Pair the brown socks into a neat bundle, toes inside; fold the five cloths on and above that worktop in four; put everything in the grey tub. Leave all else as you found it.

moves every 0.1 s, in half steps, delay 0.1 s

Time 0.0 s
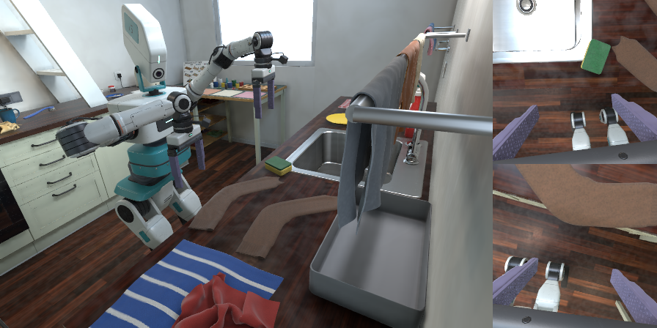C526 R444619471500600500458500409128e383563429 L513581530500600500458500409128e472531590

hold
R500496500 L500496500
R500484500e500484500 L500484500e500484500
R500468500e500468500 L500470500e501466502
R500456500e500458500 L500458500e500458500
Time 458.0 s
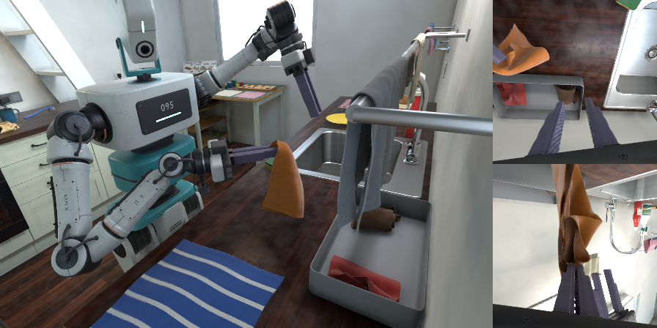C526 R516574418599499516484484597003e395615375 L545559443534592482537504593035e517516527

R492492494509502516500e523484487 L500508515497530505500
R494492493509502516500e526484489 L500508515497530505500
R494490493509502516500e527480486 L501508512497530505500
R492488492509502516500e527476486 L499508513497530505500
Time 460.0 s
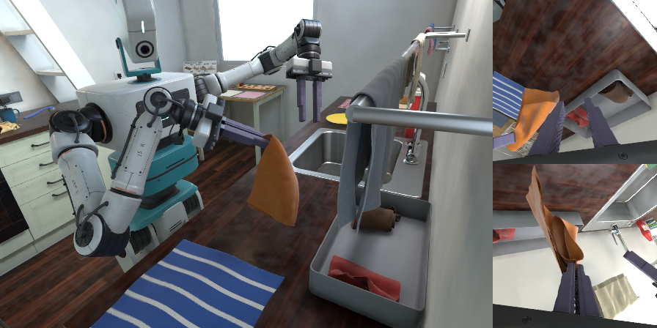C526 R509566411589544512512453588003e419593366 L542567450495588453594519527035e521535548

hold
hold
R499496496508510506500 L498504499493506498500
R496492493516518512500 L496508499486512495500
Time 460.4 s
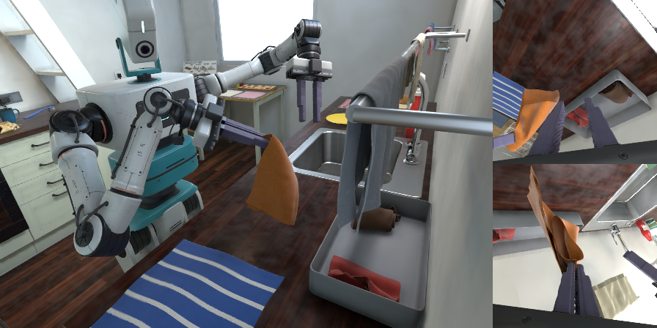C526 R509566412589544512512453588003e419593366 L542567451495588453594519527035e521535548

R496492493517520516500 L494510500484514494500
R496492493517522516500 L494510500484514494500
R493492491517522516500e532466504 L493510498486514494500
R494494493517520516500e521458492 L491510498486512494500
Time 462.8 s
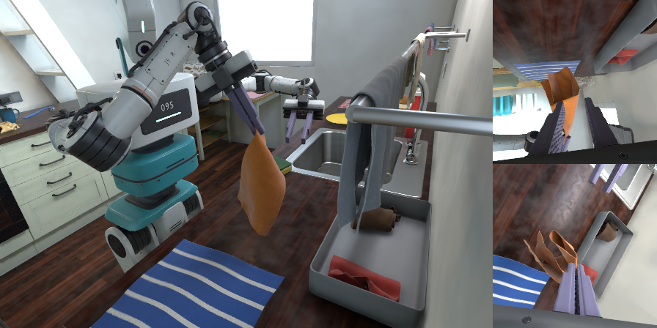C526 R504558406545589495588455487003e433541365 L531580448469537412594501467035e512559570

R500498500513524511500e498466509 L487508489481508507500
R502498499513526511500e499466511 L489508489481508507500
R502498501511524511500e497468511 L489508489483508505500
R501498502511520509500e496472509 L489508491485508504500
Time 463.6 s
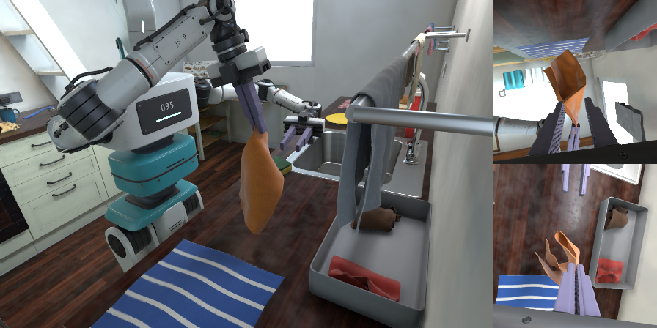C526 R505557407529596498583474450003e432528369 L526583443457510411590500456035e514567565

L498500501500500500500
hold
hold
hold
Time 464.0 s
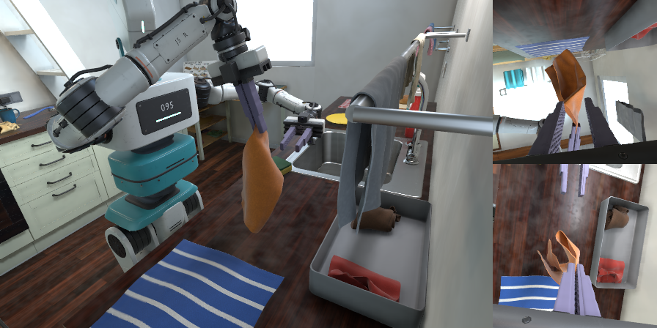C526 R505557407528596499583475449003e432528369 L526583443456510411590500456035e514567565

hold
hold
hold
hold
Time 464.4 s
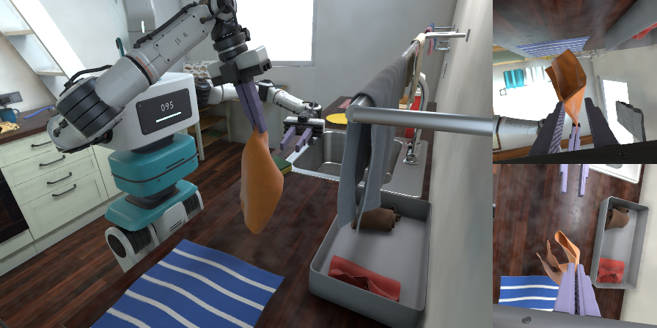C526 R505557407528596499583475449003e432528369 L526583443456510411590500456035e514567565

hold
hold
hold
hold
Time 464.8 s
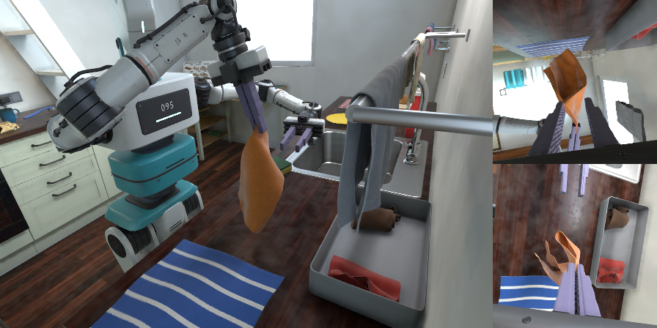C526 R505557407528596499583475449003e432528369 L526583443456510411590500456035e514567565

hold
hold
hold
hold
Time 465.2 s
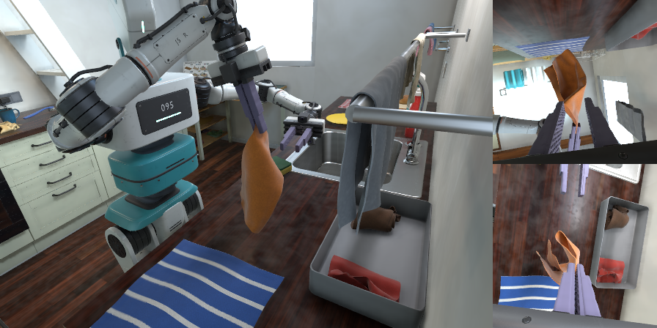C526 R505557407528596499583475449003e432528369 L526583443456510411590500456035e514567565

hold
hold
hold
hold
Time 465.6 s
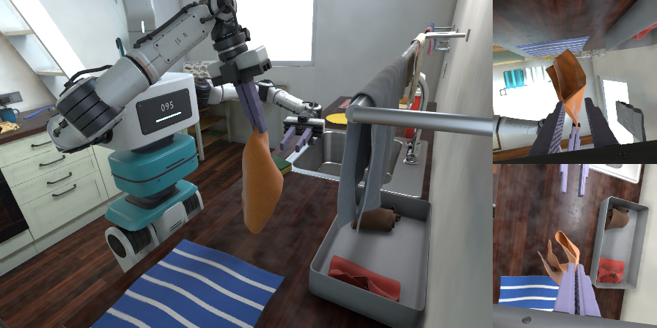C526 R505557407528596499583475449003e432528369 L526583443456510411590500456035e514567565

hold
hold
hold
hold
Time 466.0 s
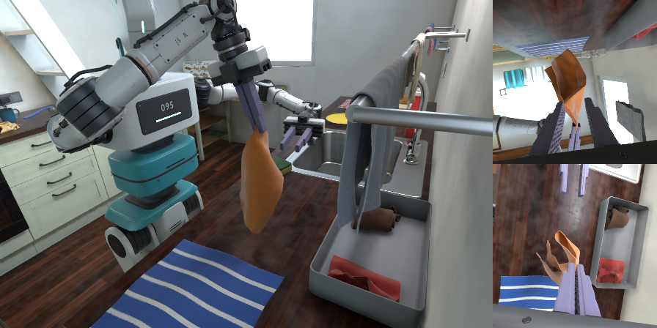C526 R505557407528596499583475449003e432528369 L526583443456510411590500456035e514567565

hold
hold
L493496498500498500500
L484492496500496500500
L476488494502492499500
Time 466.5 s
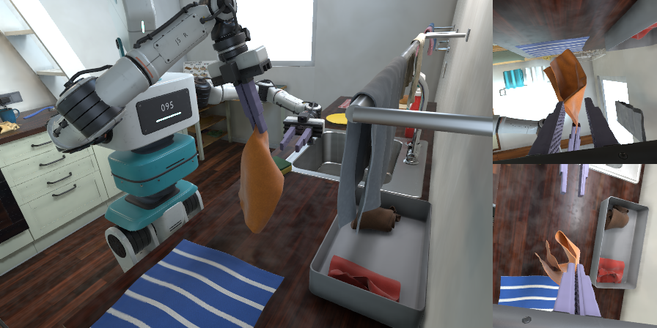C526 R505557407528596499583475449003e432528369 L526583443457510410590500457035e514567566

L471486491502490499500
L470484488500488500500
L469484484500488500503
L469486484502488499500
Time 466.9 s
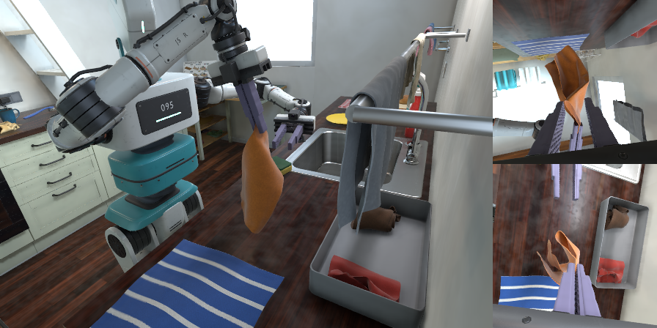C526 R505557407528596499583475449003e432528369 L520580441463511408593500463035e511565570

L472486481502488499500
L476490480502488499500
L477492477502488499500
L479492477502488499500
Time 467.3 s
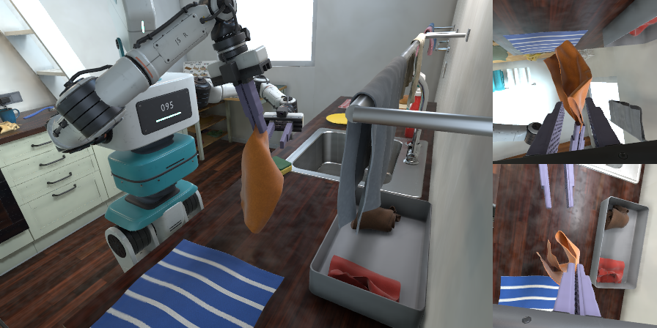C526 R505557407528596499583475449003e432528369 L513577436472512405596500472038e510563572

L482494474500488500500
L484498473500488500500
L486500473502490499500
L488498470
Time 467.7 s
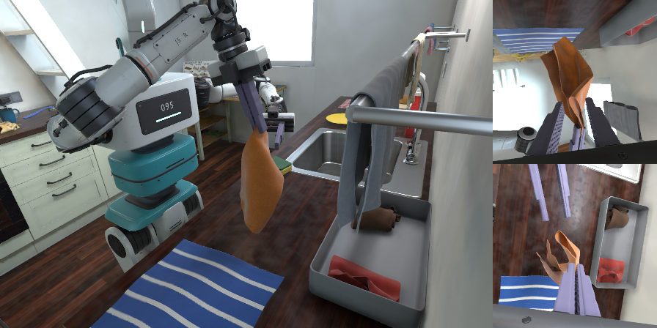C526 R505557407528596499583475449003e432528369 L509576431482513403598500482038e511562571

L489500468500498500500
L493504467
L495506466
L497506466
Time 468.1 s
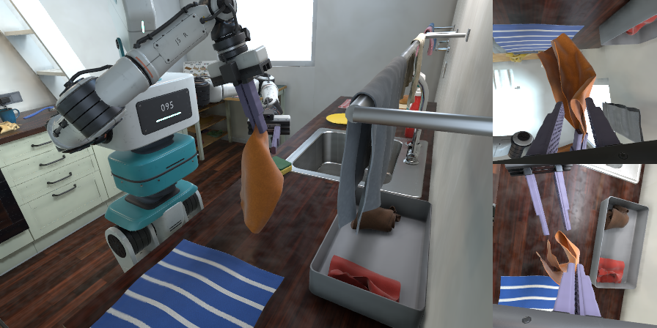C526 R505557407528596499583475449003e432528369 L507576424484513402599500484038e516560564

L497506468
L499506475
L501506481
L499502490
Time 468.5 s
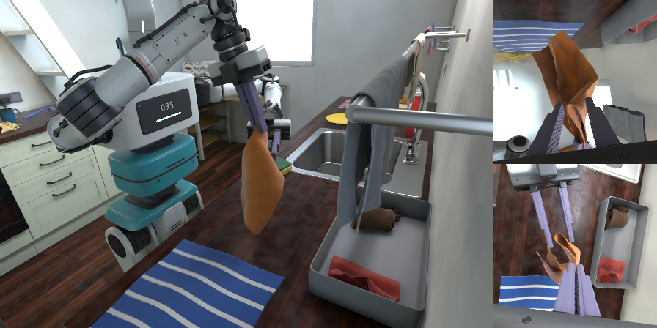C526 R505557407528596499583475449003e432528369 L506578417484514402599500484038e520560557

hold
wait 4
L500500500500500500462
hold
hold
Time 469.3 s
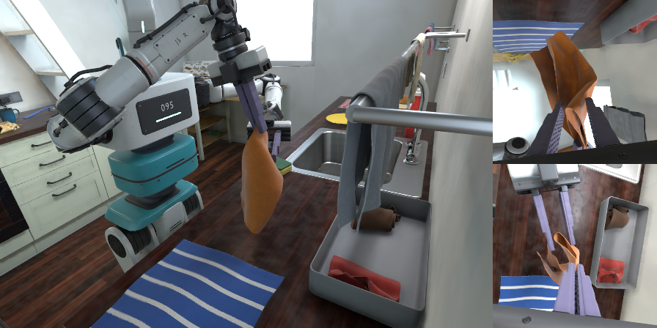C526 R505557407528596499583475449003e432528369 L506578415484514402599500484038e520560556

hold
hold
hold
hold
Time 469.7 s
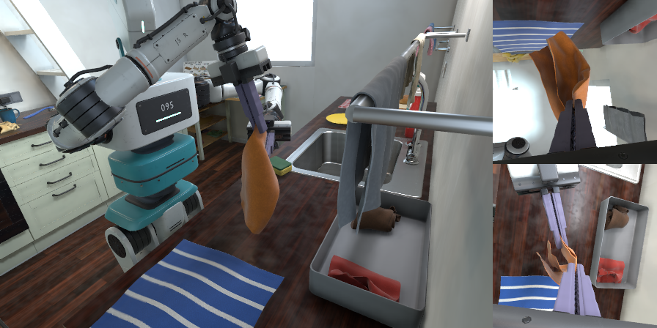C526 R505557407528596499583475449003e432528369 L506578415484514402599500484003e520560556

R502502499499500498500e493494498 L505498505504502499500
R502502499501500496500e488492493 L511496509509504495500
R502502499503500495500e485494490 L516494514515504494500
R504502501504498493500e484498488 L521492517517506495500
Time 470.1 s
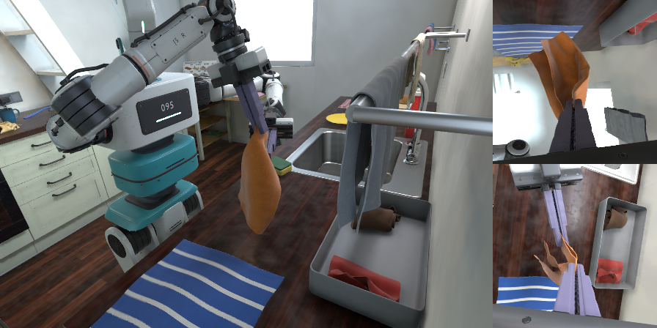C526 R505557407530595500582474449003e431527369 L508577417483518403598499482003e520557556

R508502500504498491500 L526490518521506494500
R510504499504498491500 L526488518523508492500e494436493
R510504497504498491500 L524488512522506490500
R508502498504498491500 L521488509522504488500
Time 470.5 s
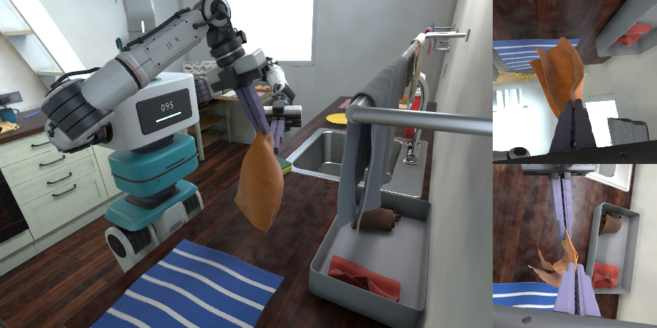C526 R507558407536593502581470450003e428528366 L513575420480532408597498478003e519544557

R508502498504496493500 L520490505521502486500
R509502495504498493500 L519488503518500483500
R511502495502498491500 L519488501517498481500
R511502495502498491500 L519488501517498481500
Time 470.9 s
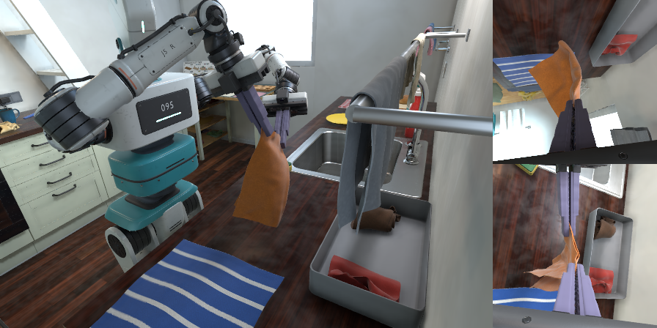C526 R509558406542591506580466450003e426531363 L518572422483549415596490475003e517532553

R511502495502498491500 L519488501517498481500
R513502494502498491500 L519488501517498481500
R512502492502498493500 L519486501517498481500
R514502492502498493500 L519486501517498481500
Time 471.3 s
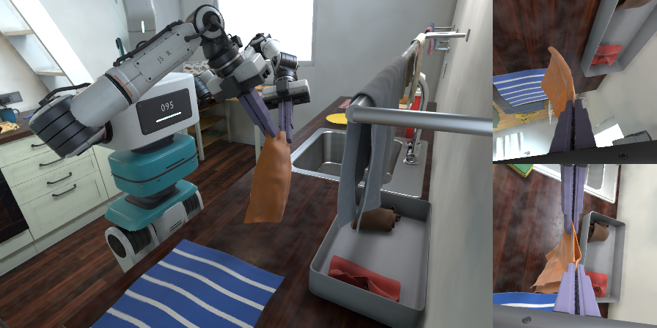C526 R512559405548588509579462452003e425533361 L522569422493562422594479474003e515521549

R514502492502498491500 L520486499517498481500
R514500492502498491500 L522486498516500481500
R516500489500498492500 L522486496516500481500
R518502489500498492500 L524486496515502479500
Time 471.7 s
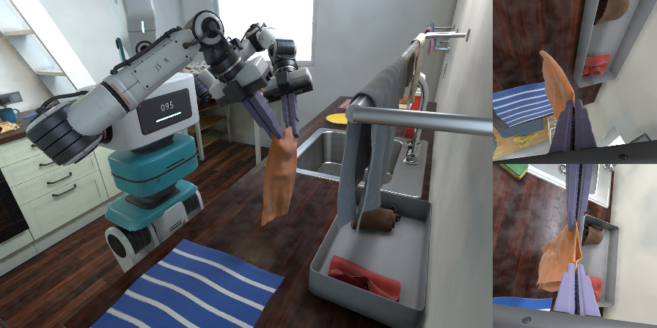C526 R515559403553584511577458452003e423536360 L526566422503572431591469472003e511512543

R520500488500498492500 L525486493513504478500e483468469
R521500486498498492500 L525486491513506478500
R524500483498500492500 L526484491513506478500
R526500480500500492500 L528486488513506478500
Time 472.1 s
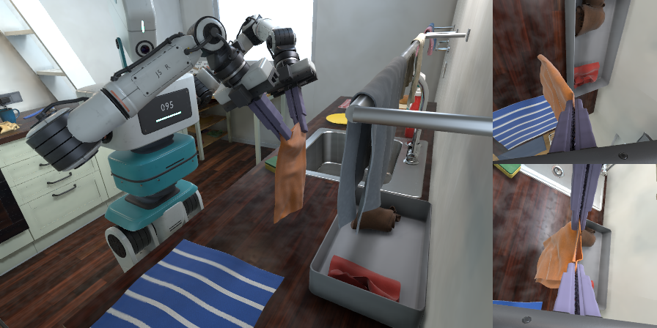C526 R520559401557581512576453454003e423538359 L532563420513578438584459465003e508505536

R524500481500498492500 L527488486511506480500
R522500482498500492500 L526488489510506483500
R519500485498500494500 L523490492508504485500
R513502488 L517492493505502488500
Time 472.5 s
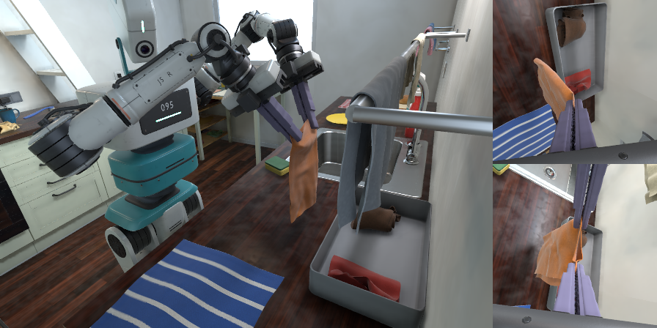C526 R525559398562578513573449455003e423540358 L537561417520580443577451458003e507502528

R506502490
L502498501501500498500
R499500496
hold
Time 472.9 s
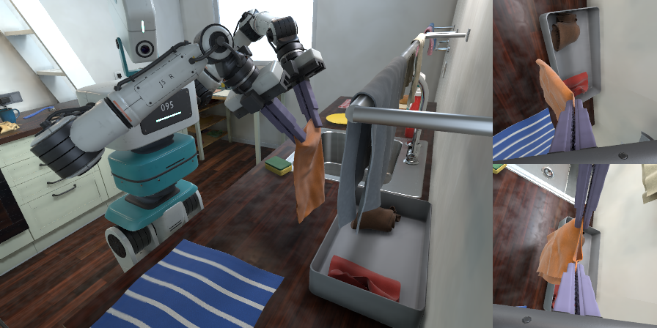C526 R526559397563577514573448455003e424541358 L539559416524580445573448456003e506501526

hold
hold
hold
hold
